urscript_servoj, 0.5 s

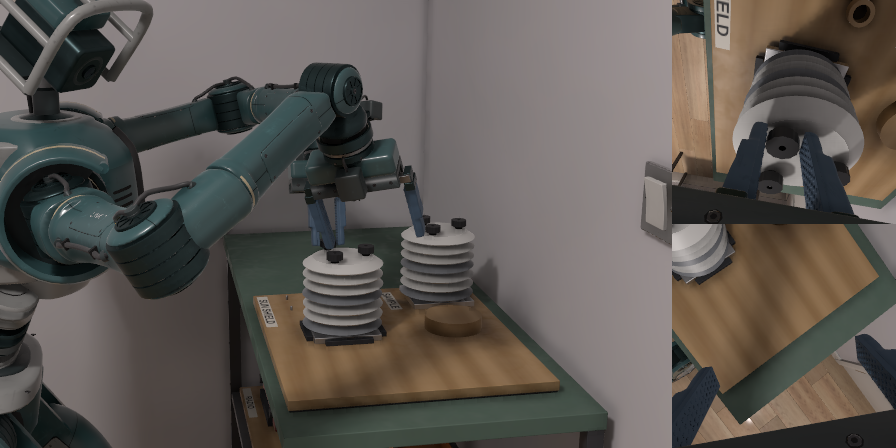R joints 106 74 -76 109 -77 93 154, 435 -325 241, 33 22 -92, 87 -46 20, 110. L joints 101 15 -86 89 107 -80 160, 441 -54 160, -3 -30 -95, 100 -8 0, 28. Torso joints 323. Base. Camera 77 -1545 582, 24 94 -25, 97 -24 0
servoj([1.8573, 1.2973, -1.3208, 1.8965, -1.3362, 1.6290, 2.6829]) # right
rq_move(0) # right
servoj([1.7690, 0.2605, -1.5083, 1.5471, 1.8663, -1.4006, 2.7870]) # left
rq_move(191) # left
set_torso([0.323])
set_base([0.000, 0.000, 0.0000])

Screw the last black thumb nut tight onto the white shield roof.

servoj([1.8578, 1.2963, -1.3208, 1.8961, -1.3362, 1.6298, 2.6836]) # right
servoj([1.8637, 0.0643, -1.5987, 1.3819, 1.8616, -1.6120, 2.8765]) # left
rq_move(175) # left
